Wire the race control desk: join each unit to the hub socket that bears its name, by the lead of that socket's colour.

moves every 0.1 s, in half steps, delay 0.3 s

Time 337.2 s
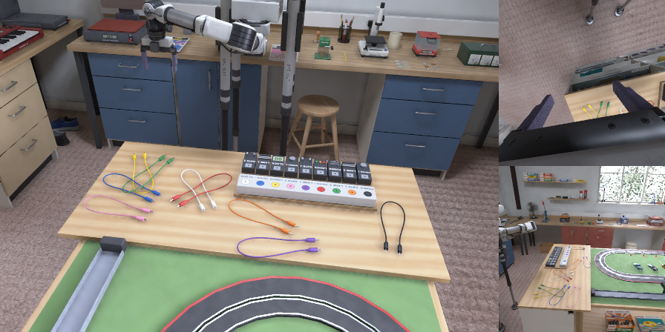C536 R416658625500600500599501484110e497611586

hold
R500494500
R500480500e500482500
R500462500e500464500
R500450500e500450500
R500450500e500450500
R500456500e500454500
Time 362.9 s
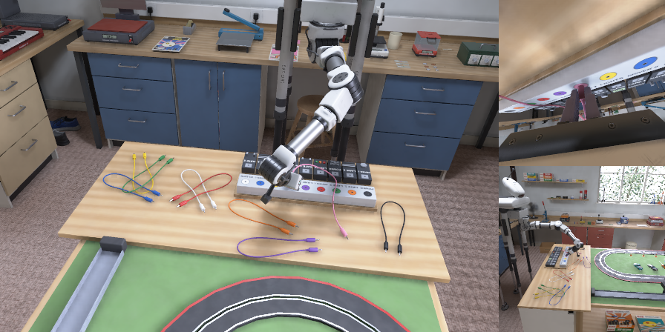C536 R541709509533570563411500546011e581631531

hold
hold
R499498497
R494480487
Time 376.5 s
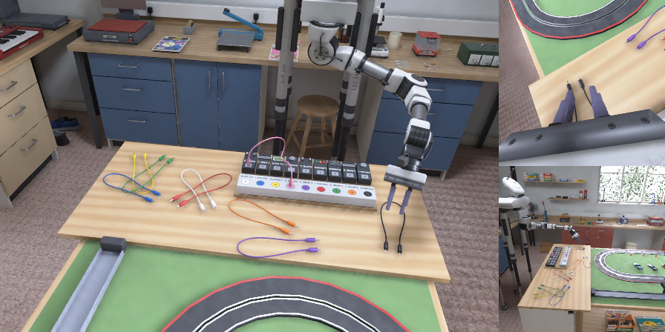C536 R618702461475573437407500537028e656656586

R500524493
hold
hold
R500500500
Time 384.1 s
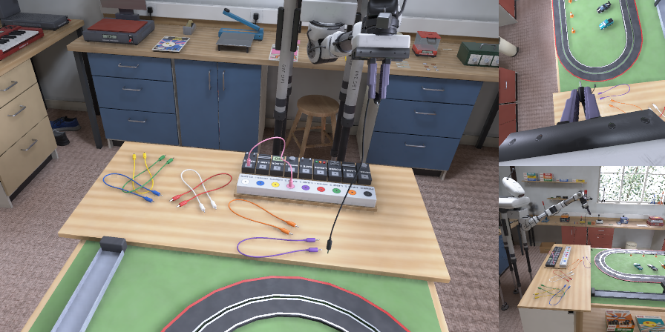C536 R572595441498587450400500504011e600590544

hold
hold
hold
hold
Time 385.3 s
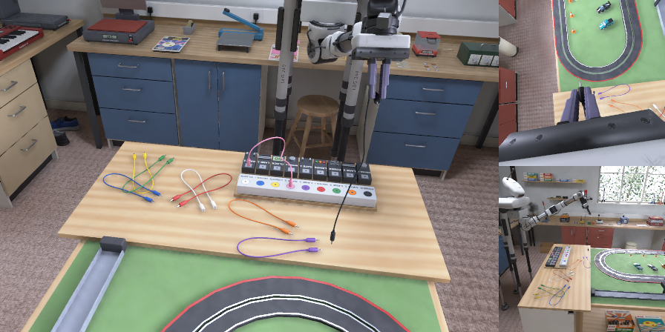C536 R572595441498587450400500504011e600590544

R520616532507474500500
R540612565520472503500
R554590595529470506500
R565572616539470510500
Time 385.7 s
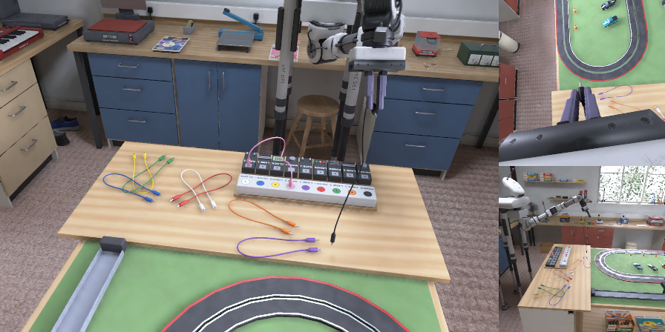C536 R574608442503587451400501495011e611597545

R569564623548472511500
R568566622556472516500e555520532
R565574616558472520500e552510537
R558588604556472523500e550508541
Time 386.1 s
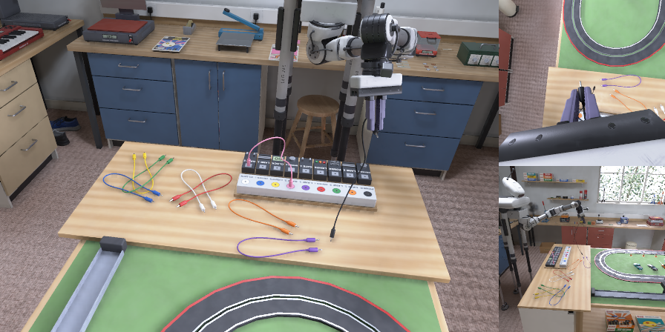C536 R585626461507595470403500475011e627602552

R551602593552472526500e546516536
R541614577548472525500e540528530
R535620564544474527500e537546520
R531622557541476528500
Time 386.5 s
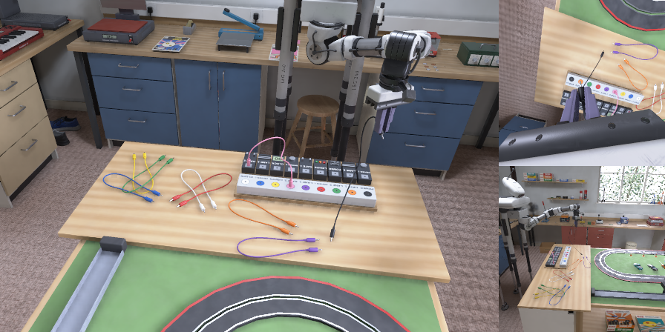C536 R597643483496600508410500457011e638605560

R526626549540476530500
R517630537542480531500
R510632522541484533500e490596478
R503626511531490526500e476580471
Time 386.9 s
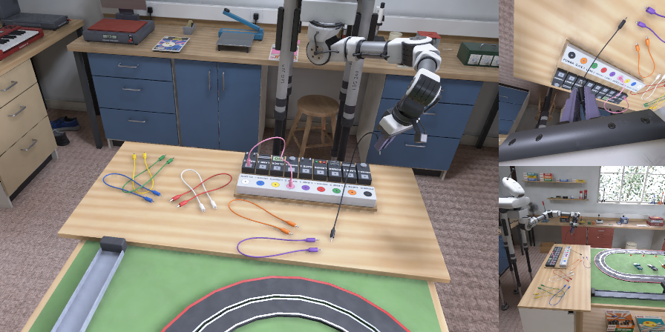C536 R604667496474590535419500441011e645618563

R501612503518494516500
R499584502
R500556500
R500526500
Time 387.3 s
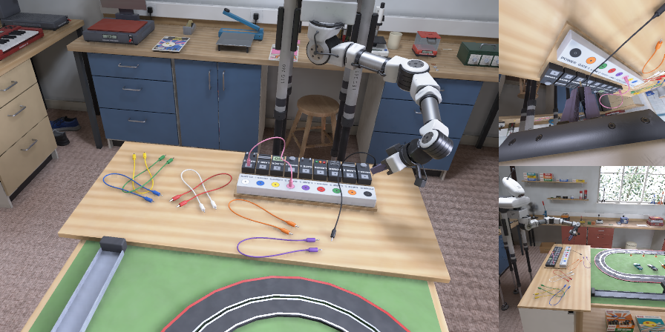C536 R606693500454572552426500433011e641636558

R500510500500500500500
R501500498
hold
hold
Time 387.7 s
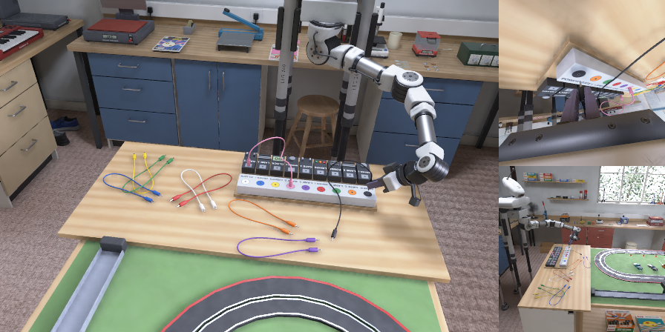C536 R606703501452570553426500433011e640640558

hold
hold
hold
hold
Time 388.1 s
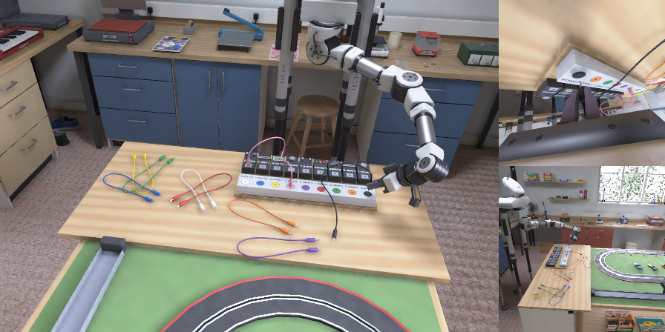C536 R606703500452570553426500433011e640640557

hold
R500506500
R500512500
R500516500
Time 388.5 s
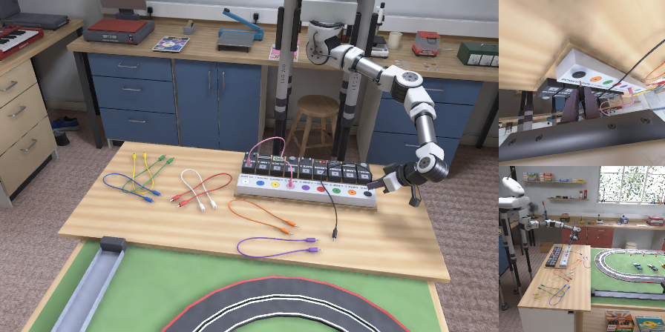C536 R606703500452570553426500433011e640640557

R500514500
R500512500
R500512500
R500512500
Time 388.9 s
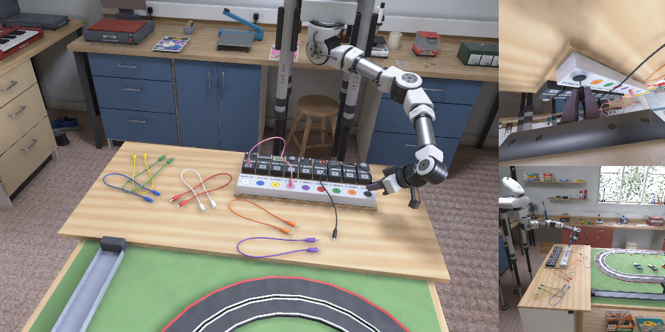C536 R606705500452570553426500433011e639642557

R500512500
hold
hold
hold
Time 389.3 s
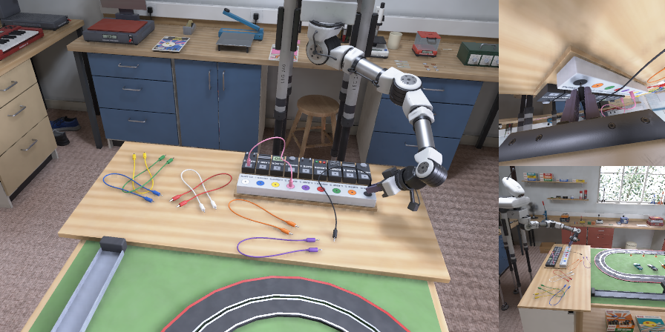C536 R606707500452570553426500433011e639643557

hold
R500514500
R500524500
R500530500
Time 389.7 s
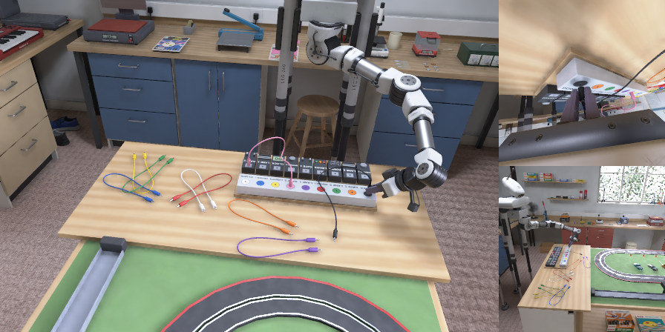C536 R606707500452570553426500433011e639643557

R500532500
R499528502
hold
R500512500
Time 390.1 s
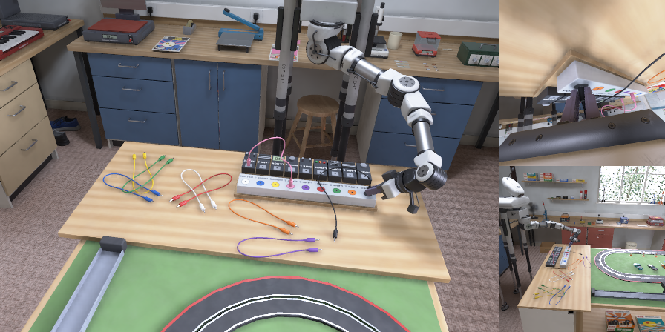C536 R606709500451569553426500433012e637645556

R499502502
R499500502
R500498500
hold
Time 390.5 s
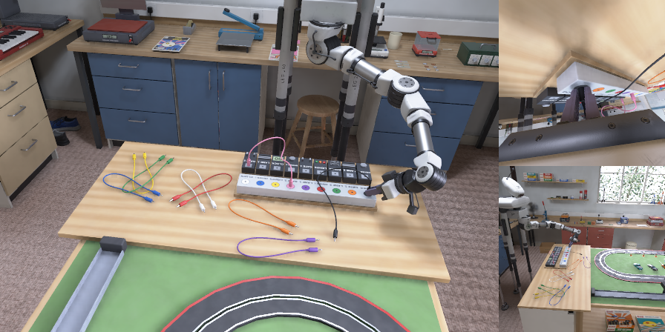C536 R606709500452569553426500433011e638644556

hold
R500498500500500500516
hold
hold
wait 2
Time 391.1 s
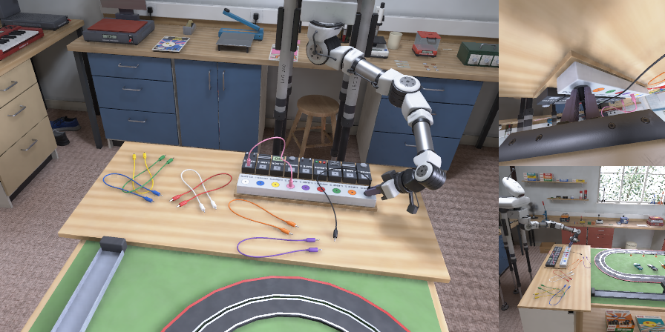C536 R606709500452570553426500433011e638644557

hold
R501498498498500499500
R508482491494500494500
R516462482485502486500
R515448472468516473500
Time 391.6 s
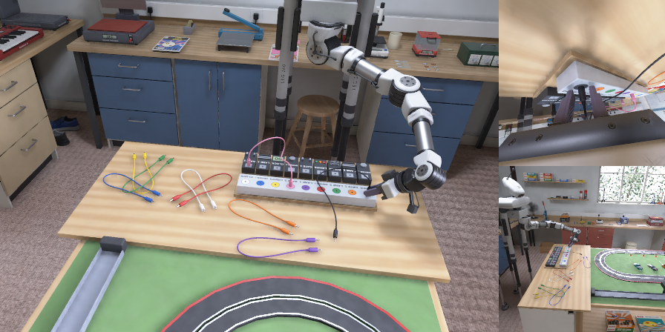C536 R606709500452570553426500433027e638644557

R506446468449532461500
R488458467438546459500
R474474465436554463500
R459492463435558472500
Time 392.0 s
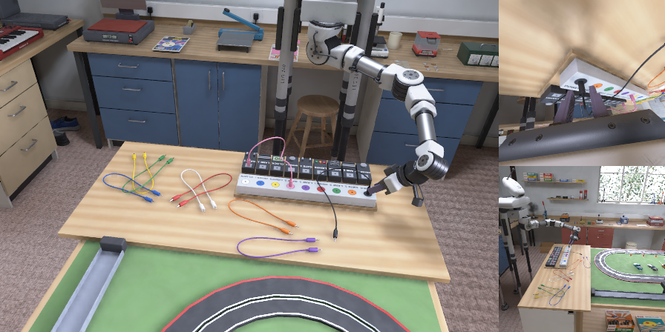C536 R608702496465583544422500438027e642631559

R449500461434560478500
R439510458431560486500
R431518452430558492500
R423530445429558501500
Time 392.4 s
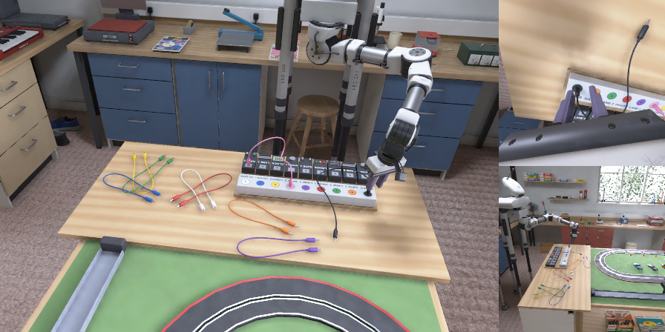C536 R603697489497600508404500471027e646619564

R417540441429554505500e520566517
R418552442433542510500
R428558446442526513500
R453554462460512511500
